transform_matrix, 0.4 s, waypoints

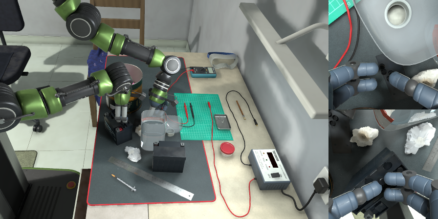R 452 66 95, 1 -10 -99, -3 -99 10, 2, tips 0 -11 129, 12 10 130, -12 8 130. L 581 142 38, 0 -1 -100, -54 -84 1, 14, tips 0 16 130, 12 -15 131, -12 -15 130. Base. Camera 555 -709 862, 5 74 -67, 100 0 7
right matrix: 1.000 -0.027 0.012 0.452 -0.025 -0.995 -0.101 0.066 0.015 0.101 -0.995 0.095; gripper: 0.002; thumb: 0.000 -0.011 0.129; index: 0.012 0.010 0.130; middle: -0.012 0.008 0.130
left matrix: 0.840 -0.542 -0.004 0.581 -0.542 -0.840 -0.006 0.142 0.000 0.007 -1.000 0.038; gripper: 0.014; thumb: 0.000 0.016 0.130; index: 0.012 -0.015 0.131; middle: -0.012 -0.015 0.130
base: 0.000 0.000 0.000

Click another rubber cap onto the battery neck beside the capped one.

right matrix: 1.000 -0.028 0.005 0.451 -0.028 -0.995 -0.095 0.065 0.008 0.095 -0.995 0.086; gripper: 0.001; thumb: 0.000 -0.011 0.128; index: 0.012 0.008 0.129
left matrix: 0.842 -0.540 -0.008 0.583 -0.540 -0.842 -0.008 0.143 -0.002 0.011 -1.000 0.019; index: 0.012 -0.014 0.130; middle: -0.012 -0.016 0.131
base: 0.001 0.000 -0.001
